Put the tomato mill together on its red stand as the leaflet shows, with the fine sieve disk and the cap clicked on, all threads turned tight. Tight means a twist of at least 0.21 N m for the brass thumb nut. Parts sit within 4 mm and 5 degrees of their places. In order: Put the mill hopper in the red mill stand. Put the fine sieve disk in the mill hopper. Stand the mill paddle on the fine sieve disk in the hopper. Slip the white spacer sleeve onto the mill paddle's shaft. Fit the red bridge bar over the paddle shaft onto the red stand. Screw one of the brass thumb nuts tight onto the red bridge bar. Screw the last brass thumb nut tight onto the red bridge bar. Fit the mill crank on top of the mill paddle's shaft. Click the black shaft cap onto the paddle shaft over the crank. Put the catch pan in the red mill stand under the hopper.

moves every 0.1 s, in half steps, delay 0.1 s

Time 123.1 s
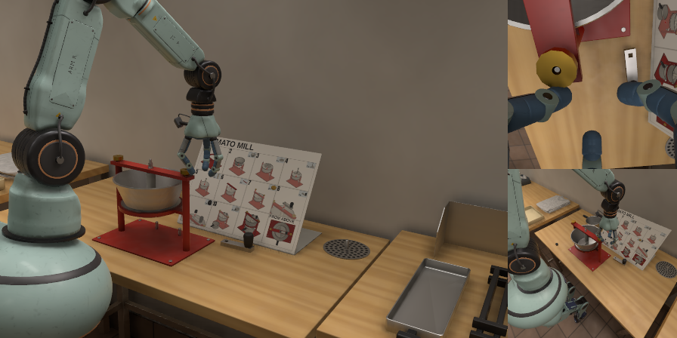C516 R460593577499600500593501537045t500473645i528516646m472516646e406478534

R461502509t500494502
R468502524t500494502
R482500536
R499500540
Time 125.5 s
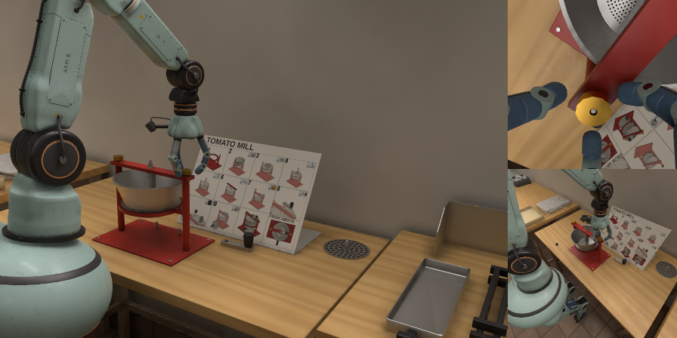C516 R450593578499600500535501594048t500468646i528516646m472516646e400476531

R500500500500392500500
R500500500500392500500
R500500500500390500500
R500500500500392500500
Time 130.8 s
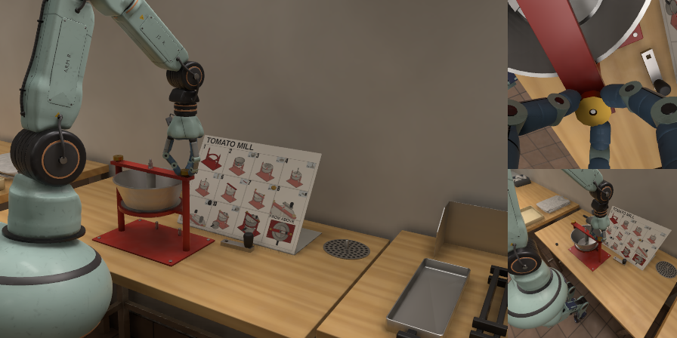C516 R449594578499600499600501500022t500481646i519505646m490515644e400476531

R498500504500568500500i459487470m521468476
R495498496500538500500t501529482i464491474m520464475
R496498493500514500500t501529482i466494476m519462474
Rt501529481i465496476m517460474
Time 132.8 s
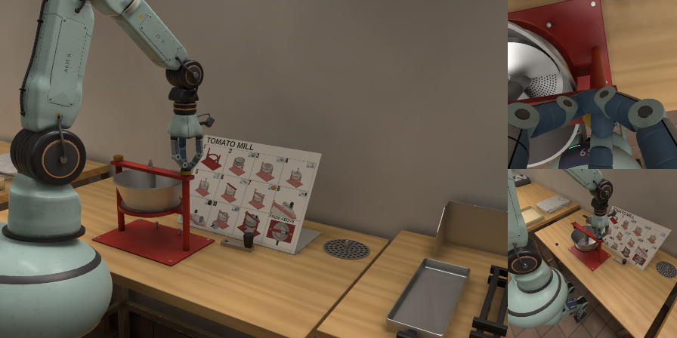C516 R449593580499600500526501403006t500489646i507490641m509504636e400476531

Rm512484484
Rt500529480
Ri466498474m512487485
R503502482498504501500
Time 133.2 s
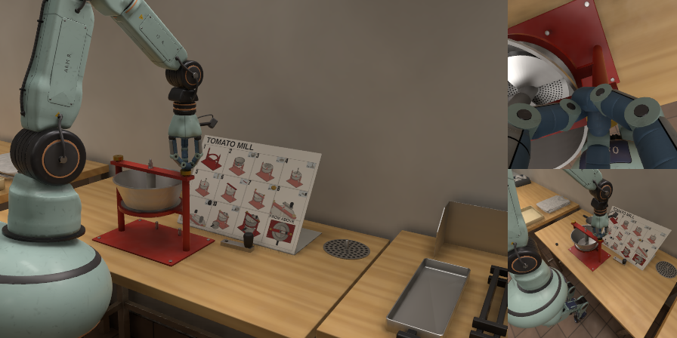C516 R449593581499600500515501401007t500491645i508486641m510500635e400476531

R503502482498528501500
R503502482497552499500m511488486
R503502482497564499500
R503502482498564501500
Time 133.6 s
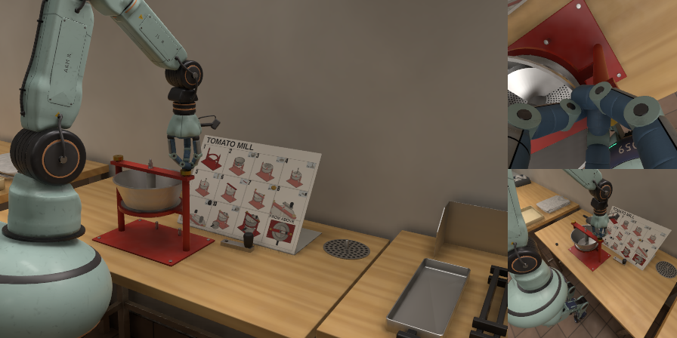C516 R449593581499600500489500401009t500491645i509485641m511500635e400476531

R505502481498540501500i465500474
R507502480498514501500t500527481i466500474m510489486
Rt500522486i471503481m505492492
Rt500495502i497518506m485504512
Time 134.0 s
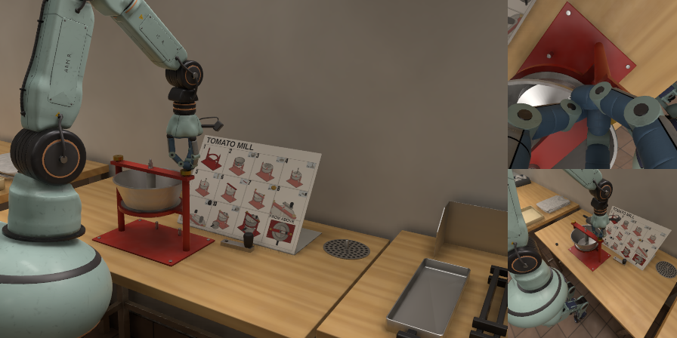C516 R449593581499600501465500406009t500491645i509485641m511500635e400476531

Rt500496502i501517505m483508511
Rt500494501i504518504m479509510
Rt500491500i509519503m474514509
Rt500489499i514520503m472516508
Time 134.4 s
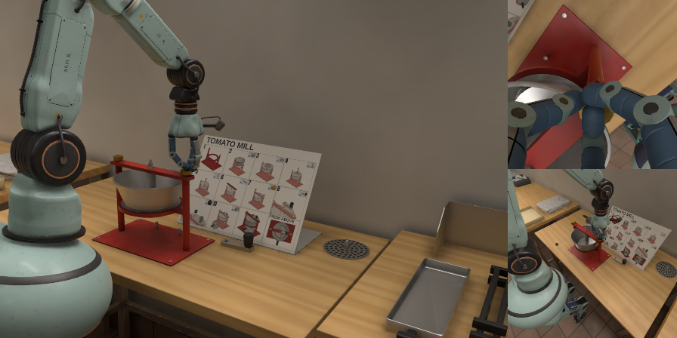C516 R450593579499600501465500406007t500483648i514492643m502500638e400476531

Rt500490499i514520503m473515508
Ri510515501m473515508
Rt500498500i502507500m473516509
Ri498502500m472516510
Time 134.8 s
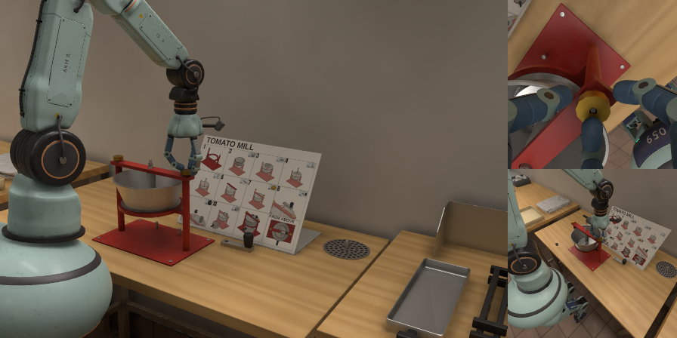C516 R450592579499600500465500406032t500473646i528514646m489506639e400476531

R495510499498496501500m472516510
R495510499500474500500m472516510
R496512498500448500500i498499500m471517510
R499508498500420500500m491505504
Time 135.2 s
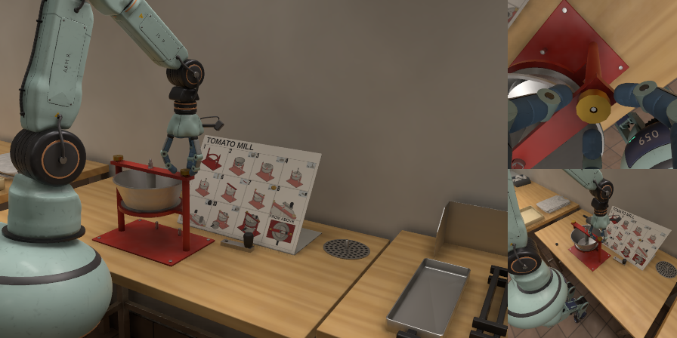C516 R449593579499600500477500403047t500472647i525514646m467519648e400476531

R500500500500400500500m511494498
R500500500502392499500m516491497
R500500500502390499500i499500500m512493497
R500500500500390500500
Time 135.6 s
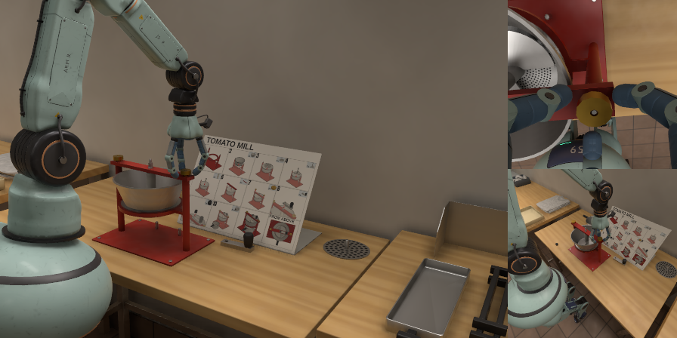C516 R449594578499600500548500413042t500472647i524514646m472516648e400476531

R500500500500390500500t500501500m503498499
R501500502500390500500
R500500500500394500500
R500500500500410500500
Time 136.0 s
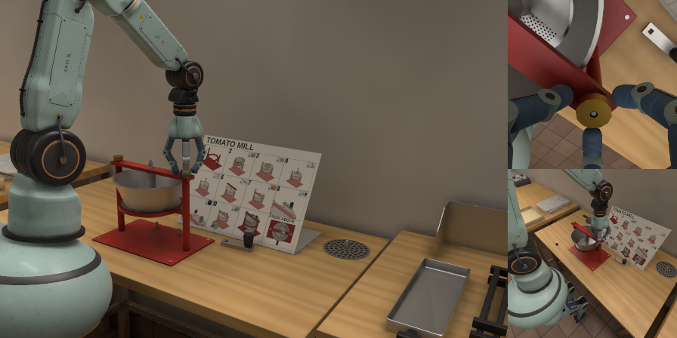C516 R449594579499600499597500475038t500473647i523514646m476514647e400476531

R500500500501434502500
R500500500501464502500
R500500500500488500500
hold
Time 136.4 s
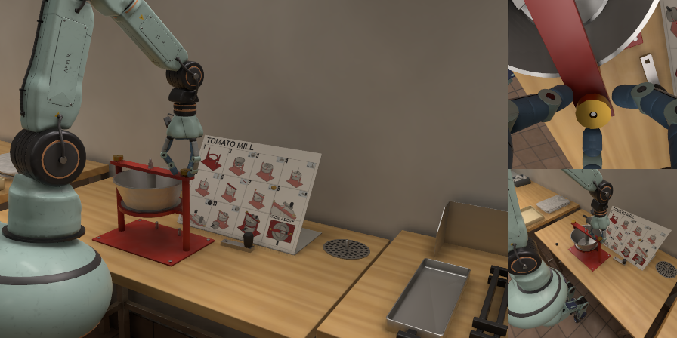C516 R449594578499600500599501516038t500473647i523514646m476514646e400476531

hold
Rt500506500i496498500m504498500
hold
Rt500506500i496498500m504498500
Rt500506500i496497500m504498500
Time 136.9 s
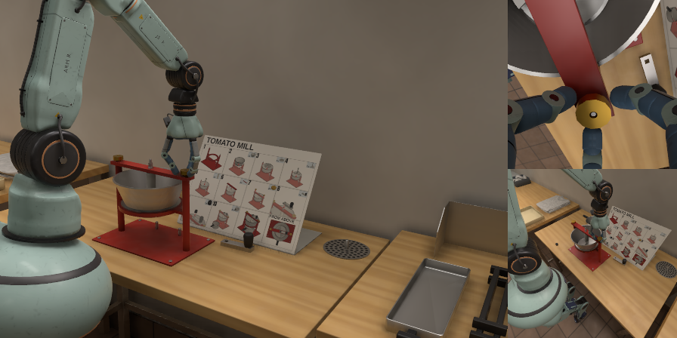C516 R449594578499600499599501516032t500478647i521512646m479512647e400476531

Rt500506500i496498500m504498500
Rt500500499i496497500m500499500
Rt500507497i493496497m507495497
Rt500519490i479488487m522487487
Rt500525487i473484481m529484481
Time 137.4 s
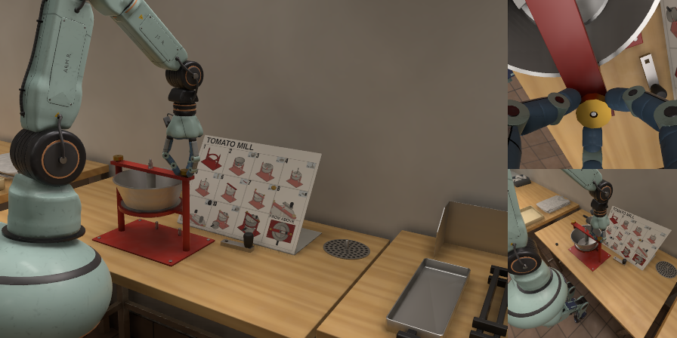C516 R449593579499600500599501516025t500481647i517510647m480511647e400476531

Ri474485482m527485482
R502498499500510500500
R503498498500532500500t500522488
R503498498500556500500t500524487i472484481m527484482
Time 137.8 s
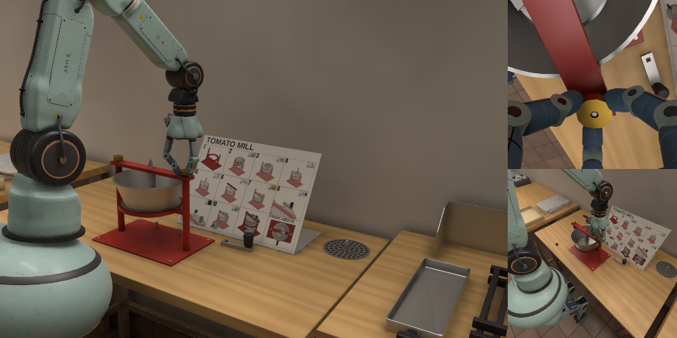C516 R449594578499600499599501510022t500483646i517509646m483510646e400476531

R503498498500578500500t500527484i468484477m529481479
R503498498499590498500t500529481i463485472m530478475
R503498498499594498500t500530480i461488471m529474473
R503498498500586500500i461492472m526472474
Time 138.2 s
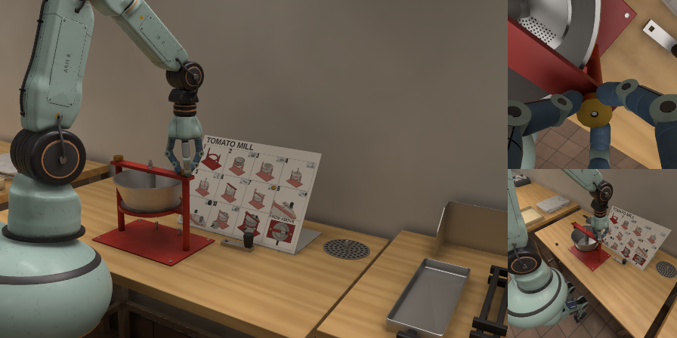C516 R449594578499600499589501454021t500483646i519500645m489516645e400476531

R503496498500568500500t500529481i460496474m523468475
R505496497499546498500i459500474m519465475
R508496498501522497500t501529481i458503475m516462475
Rt501529482i458505476m515460475
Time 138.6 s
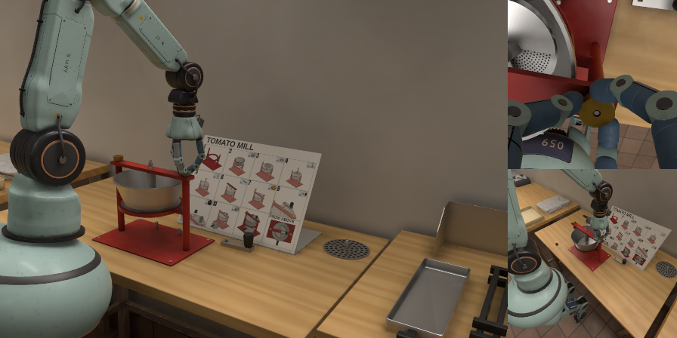C516 R448594578498600499562500422022t500484646i520495643m496519643e401476531

Rt502529481i457506475m515459474
R508496498499504498500t502529481i457508475m514457473
Rt502529481i456509475m513456473
Rt502529481i456510475m513455473
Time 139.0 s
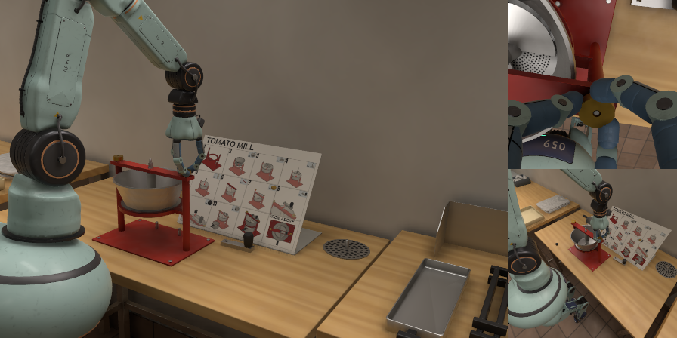C516 R448594578498600500562501422022t500484646i520495643m496519643e400476531

Rt501516492i472501487m512473486
R508494498t500500501i499500500m501500500
Rt500498500i502501500m498501500
R506496499t500497499i503503500m496502500
Rt500492499i508509501m488503501
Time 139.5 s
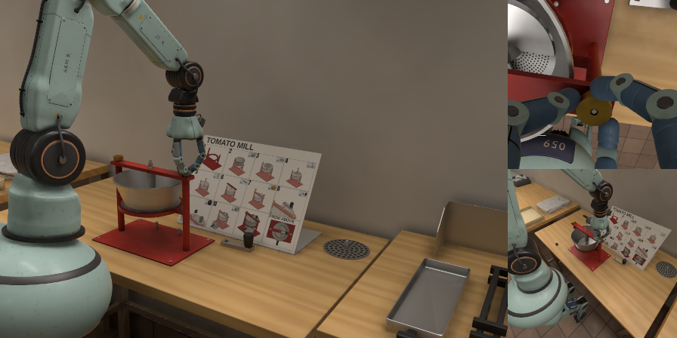C516 R449594578499600500561500421027t500479647i522495644m494520643e400476531

Rt500491499i508516502m484499502
Rt500491499i504514502m486497502
Rt500496500i500511502m490495502
Rt500500501i498506501
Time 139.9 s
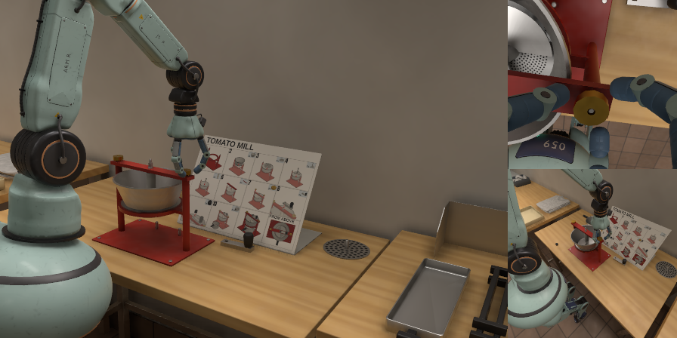C516 R449593578499600500561500421043t500469646i528510646m479518645e400476531

Rm497498501
hold
Ri499501500m499499500
R500498500
R500496500
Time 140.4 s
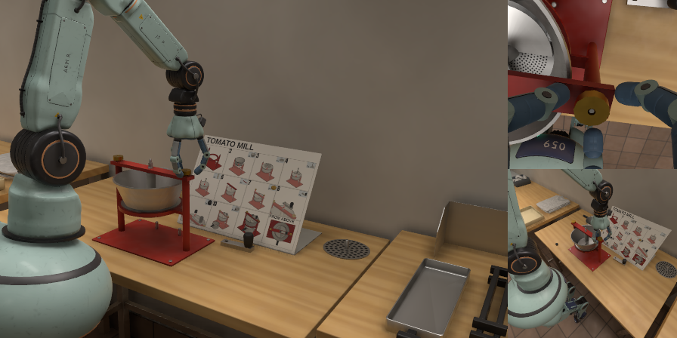C516 R449593578499600499561500421044t500470647i526515646m475515646e400476531

R500488500m499500500
R500474500
R509464499504506495500
R524462502512516488500
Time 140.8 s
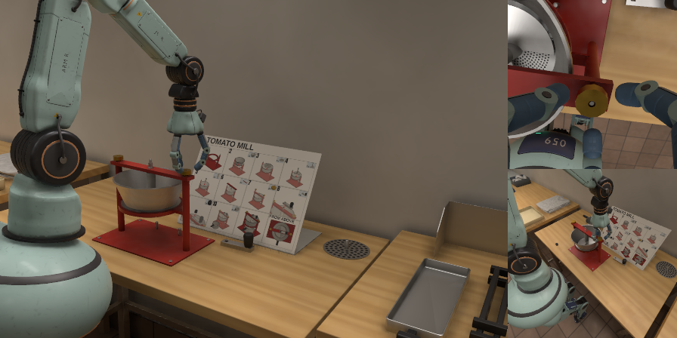C516 R450589578500600500560500420044t500470647i526515646m474515646e399476529

R539468502518528483500
R550484505523536479500
R565494508525544480500
R581498510525552487500
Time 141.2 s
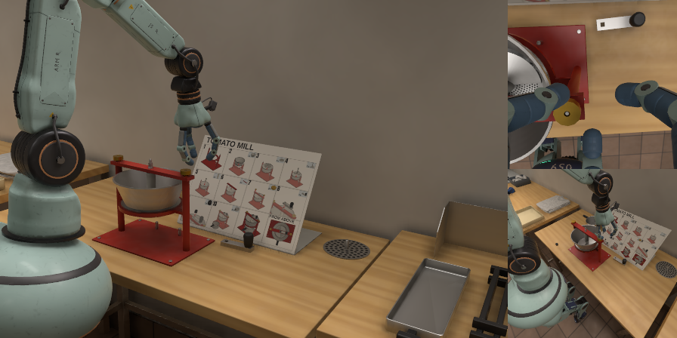C516 R459584579514598512541505409044t500470647i526515646m474515646e394475525

R588512510520556495500
R589538512512556504500
R577564512503548512500
R562586510496538516500
